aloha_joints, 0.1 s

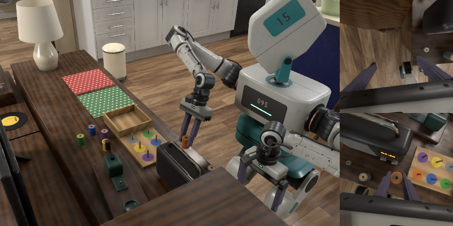R joints 134 43 -117 131 97 -69 76, 399 -148 869, 34 5 -94, 12 -99 -1, 33. L joints 102 51 -84 114 104 -101 64, 400 215 872, 0 0 -100, 0 -100 0, 128. Torso joints 199. Base. Camera 1070 584 1659, -52 -65 -55, -79 61 3
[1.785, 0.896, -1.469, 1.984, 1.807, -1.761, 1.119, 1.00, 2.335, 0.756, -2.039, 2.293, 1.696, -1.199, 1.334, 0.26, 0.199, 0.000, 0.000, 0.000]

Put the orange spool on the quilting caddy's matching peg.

[1.786, 0.895, -1.469, 1.984, 1.806, -1.761, 1.120, 1.00, 2.351, 0.868, -2.105, 2.266, 1.666, -1.238, 1.277, 0.21, 0.199, 0.000, 0.000, 0.000]
